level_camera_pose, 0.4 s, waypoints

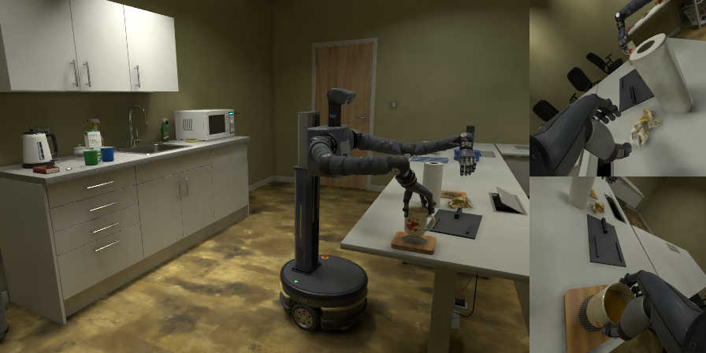R 566 439 1310, 0 100 1, 94 0 33, 74, tips 15 6 125, 22 95 125, 4 95 125, -13 90 122, -28 89 109. L 1033 407 1849, -9 97 -23, 37 24 90, 53, tips 15 -13 125, 21 -80 126, 4 -81 126, -12 -81 122, -28 -83 109. Base. Camera 1320, 0 22 98, 100 2 0
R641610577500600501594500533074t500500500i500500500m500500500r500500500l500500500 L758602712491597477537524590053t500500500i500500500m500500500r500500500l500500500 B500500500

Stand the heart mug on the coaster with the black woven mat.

R642613578500600500594500533059t501537494i499479501m501486499r500499500l500501500 Li501499500l500499501
